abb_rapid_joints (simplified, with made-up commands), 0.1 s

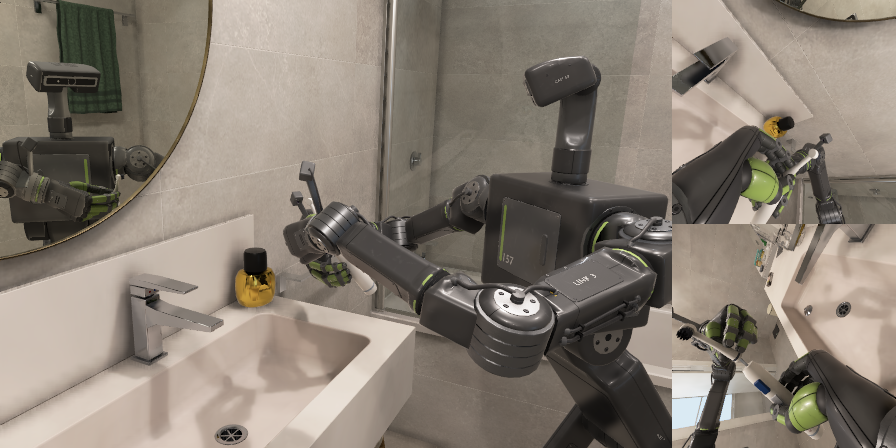R joints 24 58 -17 104 133 -72 51, 389 -182 177, -48 87 10, 72 46 -53, 20, tips 16 28 125, 21 64 126, 4 64 125, -12 63 122, -28 61 110. L joints 81 17 -71 84 -61 44 -112, 453 -167 259, -60 -79 -9, -74 51 44, 5, tips 15 -36 124, 24 -56 125, 6 -57 126, -10 -43 56, -22 -42 51. Torso joints 409. Camera 733 794 509, -30 -92 -24, -95 31 2
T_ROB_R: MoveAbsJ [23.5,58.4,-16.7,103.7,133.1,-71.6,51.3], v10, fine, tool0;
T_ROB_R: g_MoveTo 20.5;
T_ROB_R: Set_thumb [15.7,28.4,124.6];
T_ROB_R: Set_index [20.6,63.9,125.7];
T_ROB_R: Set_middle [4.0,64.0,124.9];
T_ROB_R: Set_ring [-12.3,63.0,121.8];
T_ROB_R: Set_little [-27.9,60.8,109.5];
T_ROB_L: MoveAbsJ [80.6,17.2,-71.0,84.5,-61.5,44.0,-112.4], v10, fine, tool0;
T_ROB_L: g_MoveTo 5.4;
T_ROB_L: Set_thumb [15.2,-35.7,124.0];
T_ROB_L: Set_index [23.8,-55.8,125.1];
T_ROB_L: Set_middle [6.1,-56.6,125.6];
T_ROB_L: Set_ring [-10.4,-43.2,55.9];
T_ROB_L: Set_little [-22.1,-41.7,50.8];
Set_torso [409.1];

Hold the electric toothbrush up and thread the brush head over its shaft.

T_ROB_R: MoveAbsJ [23.5,58.4,-16.7,103.7,133.1,-71.5,51.3], v10, fine, tool0;
T_ROB_R: g_MoveTo 5.7;
T_ROB_R: Set_thumb [15.7,42.1,121.1];
T_ROB_R: Set_index [20.9,56.6,123.2];
T_ROB_R: Set_middle [3.6,59.1,123.1];
T_ROB_R: Set_ring [-11.6,60.6,120.9];
T_ROB_R: Set_little [-27.8,60.8,109.5];
T_ROB_L: MoveAbsJ [79.6,18.0,-70.9,85.7,-61.7,42.3,-111.6], v50, fine, tool0;
T_ROB_L: g_MoveTo 0.0;
T_ROB_L: Set_thumb [15.7,-47.7,120.1];
T_ROB_L: Set_index [22.0,-50.2,123.1];
T_ROB_L: Set_middle [6.3,-50.1,122.1];
T_ROB_L: Set_ring [-10.8,-42.7,55.6];
T_ROB_L: Set_little [-21.6,-41.7,50.8];
